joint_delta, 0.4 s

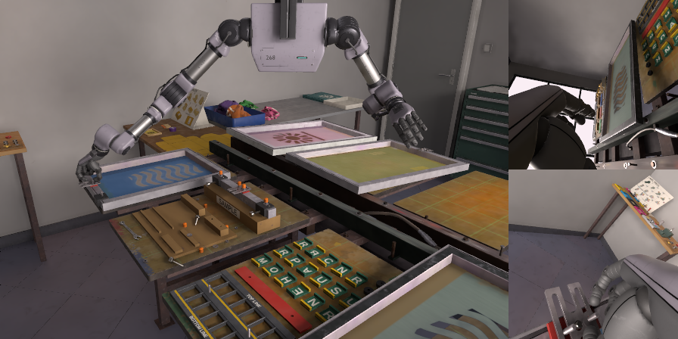R joints 1 45 47 12 -56 91, 266 -781 36, 0 3 -100, -21 -98 -3, 13, tips 15 27 108, 23 65 110, 5 44 74, -11 40 66, -27 37 59. L joints -24 35 132 -11 -51 4, 427 413 282, 42 53 -74, -90 36 -26, 96, tips 15 12 123, 26 -105 124, 5 -106 125, -16 -106 122, -40 -102 103. Torso joints 707. Base. Camera 1685 23 668, -93 -9 -36, -9 100 0

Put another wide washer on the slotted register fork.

R395573670574417553500t500500500i500500500m500500500r500500500l500500500 L500499500500500499500 B500500500
